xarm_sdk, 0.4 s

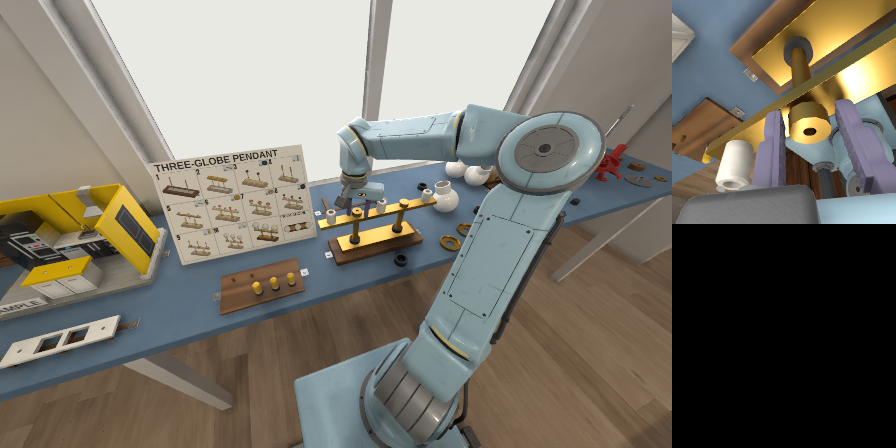R 463 -35 1019, -7 5 -100, -45 -89 -2, 36. Base. Camera 18 159 1429, 69 -23 -69, -32 -95 0
arm.set_servo_cartesian([463.3, -34.5, 1018.5, -179.1, 4.9, -26.9])
arm.set_gripper_position(426)
base.move(0.0, 0.0, 0.0)

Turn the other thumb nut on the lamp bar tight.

arm.set_servo_cartesian([448.8, -34.3, 1018.0, -180.0, -0.4, 22.1])
